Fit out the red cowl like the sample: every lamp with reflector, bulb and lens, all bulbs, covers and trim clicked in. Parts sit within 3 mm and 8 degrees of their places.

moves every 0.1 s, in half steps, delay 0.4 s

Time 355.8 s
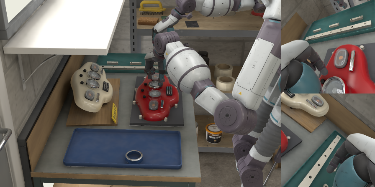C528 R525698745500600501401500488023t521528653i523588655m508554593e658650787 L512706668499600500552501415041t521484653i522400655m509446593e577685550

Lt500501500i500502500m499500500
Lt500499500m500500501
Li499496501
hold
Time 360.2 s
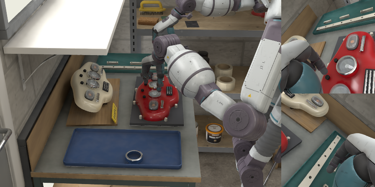C528 R525698745500600501401500488023t521528653i523588655m508554593e659650787 L508702644499600500561501421046t522488653i521397654m509445593e583679531

L477502386498488500500
L477500386500488500500
L477502386500486500500
L477502388498486500500e538452442
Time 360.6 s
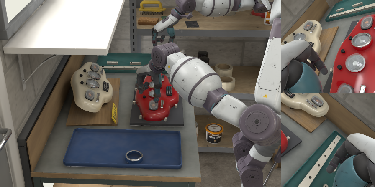C528 R525698745500600500401500488023t521528653i523588655m508554593e659650787 L504703623499600501567501426046t522488653i521397655m509445593e589672518

L477502388498488500500e535452448
L477502386500488500500
L477502386500486500500
L477502386500486500500
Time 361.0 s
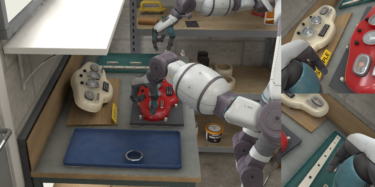C528 R525698745500600500401500488023t521528653i523588655m508554593e659650787 L499703600499600500574501432046t522488653i521397654m509445593e597662503

L479504388498486500500
L479510390498484500500
L480532404500484500500
L485556423500488500500
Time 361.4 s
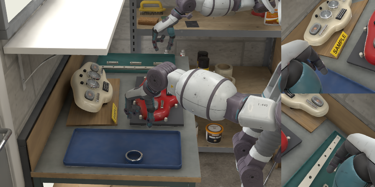C528 R525698745500600500401500488023t521528653i523588655m508554593e659650787 L494703576499600500580501440046t522488653i521397655m509445593e605651492

L491562453498492500500
L495550478498494500500
L500528496
L500510500
